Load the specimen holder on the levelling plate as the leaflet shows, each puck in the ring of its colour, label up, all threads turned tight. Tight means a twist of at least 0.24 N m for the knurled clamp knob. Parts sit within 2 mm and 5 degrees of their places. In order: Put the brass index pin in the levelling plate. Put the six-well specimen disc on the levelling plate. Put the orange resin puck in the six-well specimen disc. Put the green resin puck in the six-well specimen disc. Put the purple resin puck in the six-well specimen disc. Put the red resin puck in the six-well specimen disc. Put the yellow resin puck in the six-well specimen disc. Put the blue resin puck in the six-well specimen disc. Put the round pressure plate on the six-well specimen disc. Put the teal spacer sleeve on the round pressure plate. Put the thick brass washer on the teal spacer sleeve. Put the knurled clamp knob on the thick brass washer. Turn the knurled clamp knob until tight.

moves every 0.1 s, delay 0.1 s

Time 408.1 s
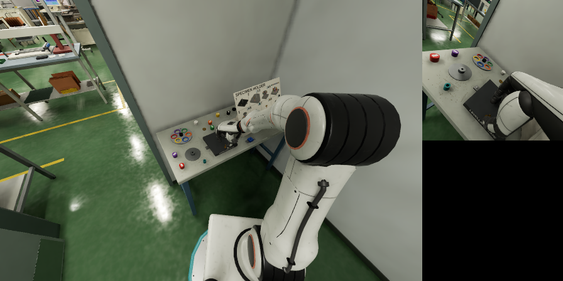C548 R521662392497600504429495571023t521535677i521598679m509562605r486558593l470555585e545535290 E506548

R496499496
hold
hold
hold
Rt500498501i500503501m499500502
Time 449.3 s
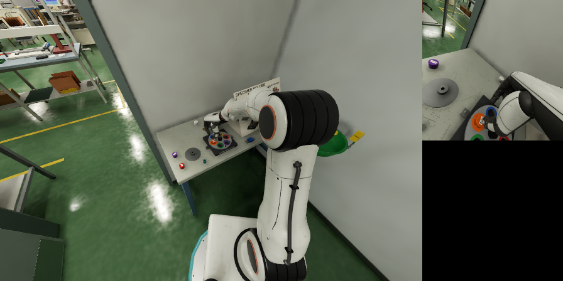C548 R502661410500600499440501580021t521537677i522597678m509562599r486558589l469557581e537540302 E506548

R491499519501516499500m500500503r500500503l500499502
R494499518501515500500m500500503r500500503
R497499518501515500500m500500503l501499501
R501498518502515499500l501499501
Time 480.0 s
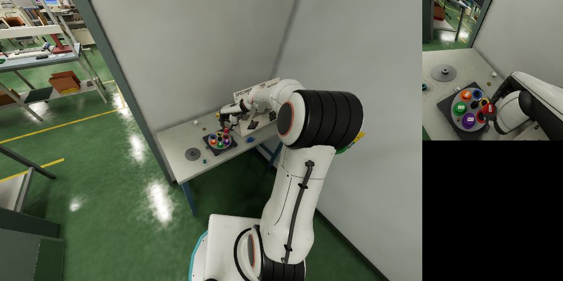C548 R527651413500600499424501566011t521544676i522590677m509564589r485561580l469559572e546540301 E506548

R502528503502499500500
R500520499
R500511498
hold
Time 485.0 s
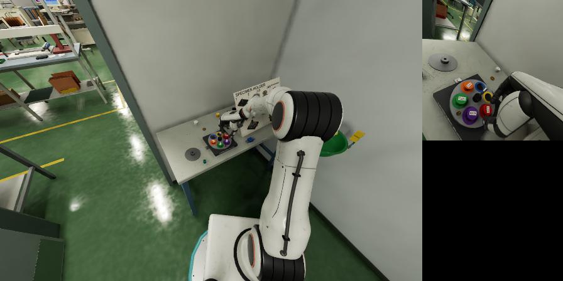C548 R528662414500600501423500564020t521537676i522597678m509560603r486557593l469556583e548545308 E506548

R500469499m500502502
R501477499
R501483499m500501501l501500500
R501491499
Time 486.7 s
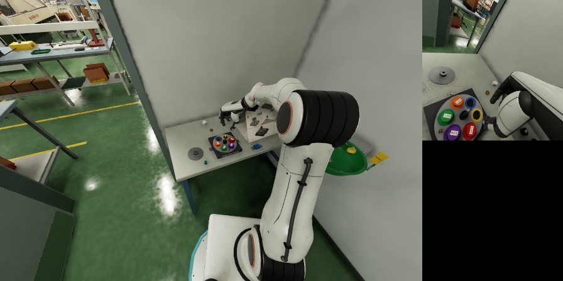C548 R528647415500600500423500564021t521537676i522597678m509562605r486557593l470555584e547541303 E506548

B541449573
B542448574
B541448572
B539450569
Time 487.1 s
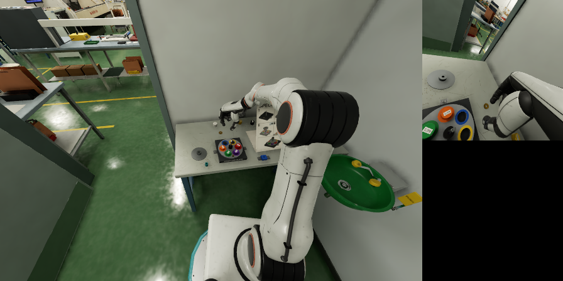C548 R528647415500600500423500564021t521537676i522597678m509562605r486557593l470555584e547541303 E506548

B536454565
B532458559
B528463552
B524469543
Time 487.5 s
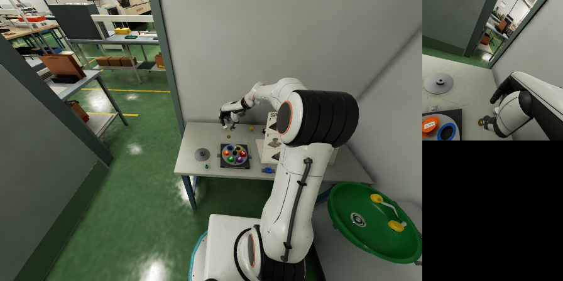C548 R528647414500600500423500564021t521537676i522597678m509562605r486557593l470555584e547541303 E506548

B518476533
B511484522
B506492512
hold
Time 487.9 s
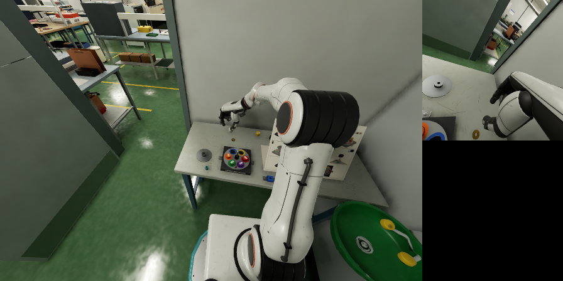C549 R528647414500600500423500564021t521537676i522597678m509562605r486557594l470555584e547541302 E506548

hold
hold
hold
hold
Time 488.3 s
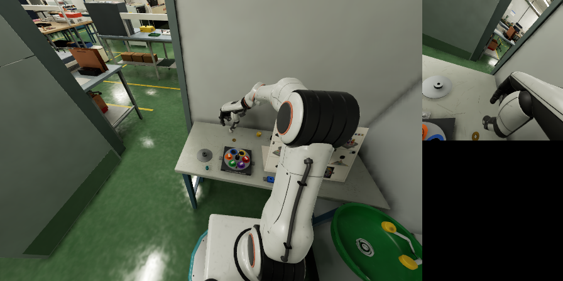C548 R528647414500600500423500564021t521537676i522597678m509562605r486557594l470555584e547541303 E506548

E490502
E466506
E438511
E421514
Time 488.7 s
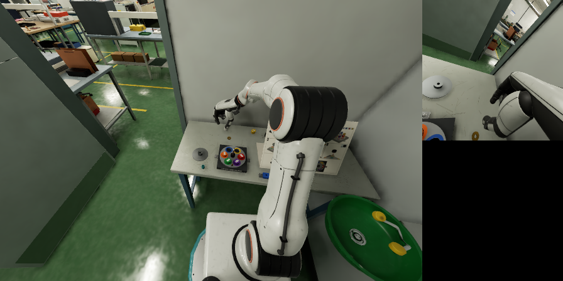C550 R507647417500600500416500555021t521537676i522597678m509562605r486557594l470555584e539541308 E499550

E426514
E450509
hold
hold
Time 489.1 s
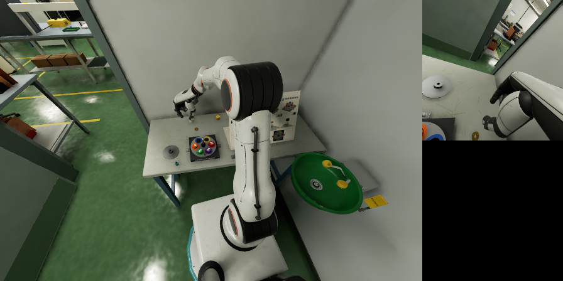C552 R460646413500600500405500532021t521537676i522597678m509562605r486557594l470555584e519540316 E484552

hold
hold
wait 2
R504500501500504500500
R509501504500508500500
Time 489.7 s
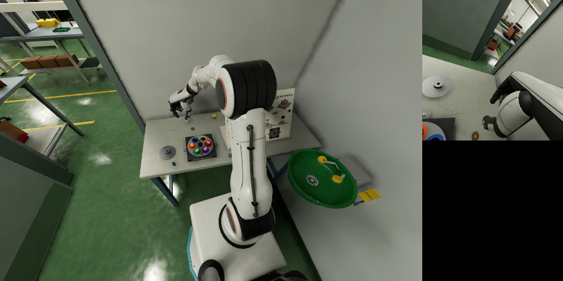C552 R458646412500600500405500531021t521537676i522597678m509562605r486557594l470555584e518540316 E484552

R514502507500512500500
R517504509500516500500
R518505510500518500500
R519504510500519500500
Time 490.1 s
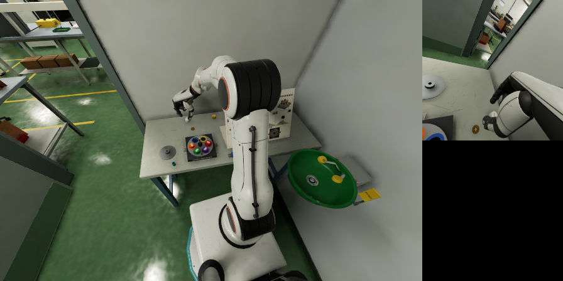C552 R463648416500600500412500547021t521537676i522597678m509562605r486557594l470555584e519539314 E484552

R519504510501519500500
R519504510501518499500
R519504511501518499500
R519504511501519499500
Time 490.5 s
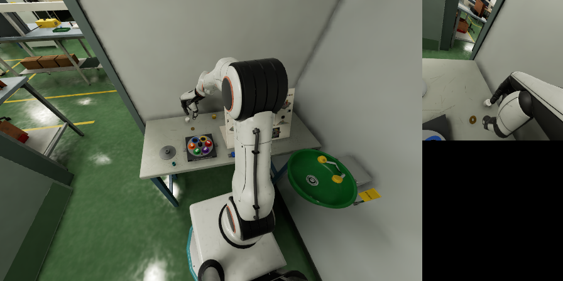C552 R471650420500600500429500570021t522537676i522597678m509562605r486557594l470555584e521537312 E484552

R519504511501519499500
R519504510500519500500
R519505510500519500500
R519505511501519499500
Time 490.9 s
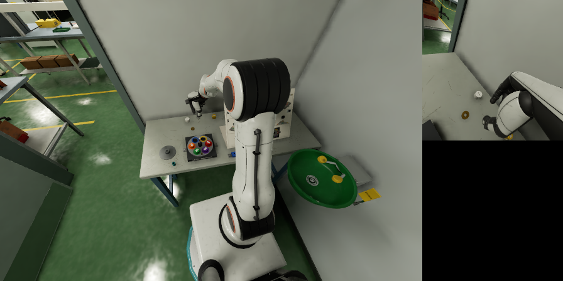C552 R479652425499600499452500588021t522537676i522597678m509562605r486557594l470555584e521537312 E484552

R518504511501518498500
R518504510501518499500
R518503510501518499500
R519504510500518499500
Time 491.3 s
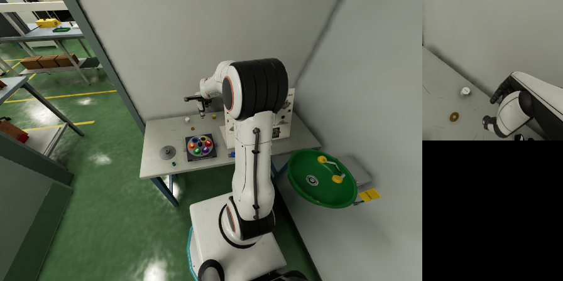C552 R487655430499600500478500598021t522537676i522597678m509562605r486557593l470555584e521538313 E484552

R519504510500518498500
R519505511500518498500
R519504511501519499500
R520504511501519499500
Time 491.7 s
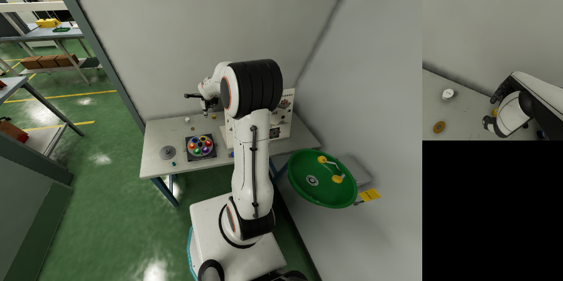C552 R495657435499600499506501600021t522537676i522597678m509562605r486557593l470555584e520539316 E484552

R519504511500519498500
R519505510500519498500
R517506509500517499500
R514506508500514499500
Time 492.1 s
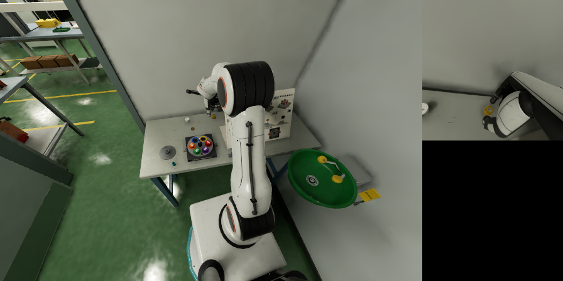C552 R503659440499600500534501594021t522536676i522597678m509562605r486557593l470555584e518542320 E484552

R510507506500510499500
R506508503501505499500
R503506501501502499500
R501502499500501499500
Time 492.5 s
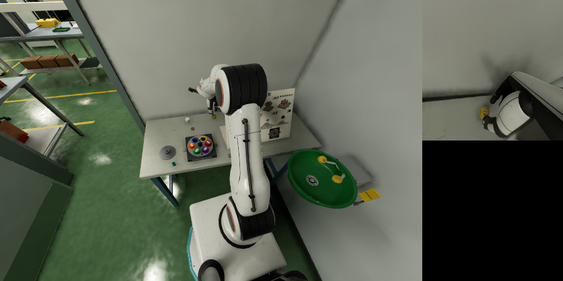C552 R508663443499600500548500587021t522537676i522597678m509562605r486557593l470555584e517546325 E484552

hold
hold
hold
R501505499
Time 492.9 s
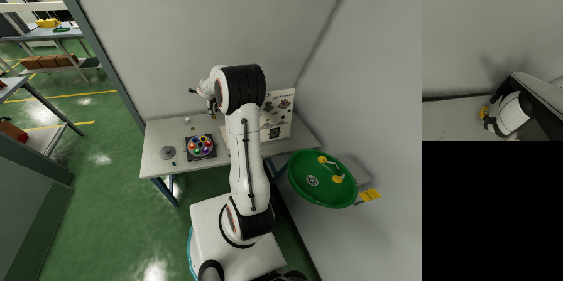C552 R508663443500600500549500587021t522537676i522597678m509562605r486557593l470555584e517546325 E484552

R501511499
R501513499
R500511500
R500510500
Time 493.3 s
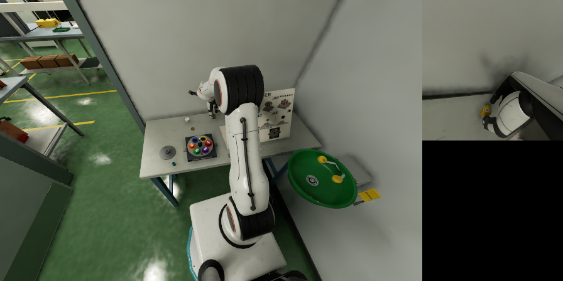C552 R508667443500600500549500587021t522537676i522597678m509562605r486557593l470555584e517547327 E484552

R501508499
R501503499
hold
hold
